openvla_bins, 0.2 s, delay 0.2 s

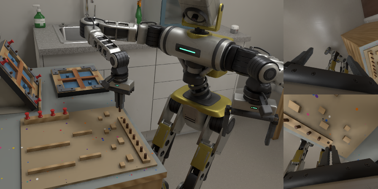R -92 45 1220, -3 87 50, -91 -23 34, 8. L 303 121 842, -5 89 45, -95 -18 24, 110. Base. Camera 671, 6 -89 -45

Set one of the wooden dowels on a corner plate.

102 115 147 128 128 128 0 128 128 128 128 128 128 255 128 128 128
